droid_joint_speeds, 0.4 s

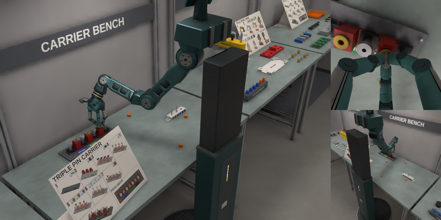R joints -20 32 78 35 -88 123, 529 228 96, 0 0 -100, -14 -99 0, 6, tips 0 -11 152, 10 6 153, -10 6 152. Torso joints 791. Base. Camera -882 1165 1174, 59 -62 -52, -73 -69 -1

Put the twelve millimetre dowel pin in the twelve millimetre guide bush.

[0.00, -0.01, -0.04, 0.00, 0.04, -0.02, 1.00, 0.000, -0.030, 0.016, 0.038, 0.020, 0.025, -0.039, 0.020, 0.025, 0.000, 0.000, 0.000, 0.000]
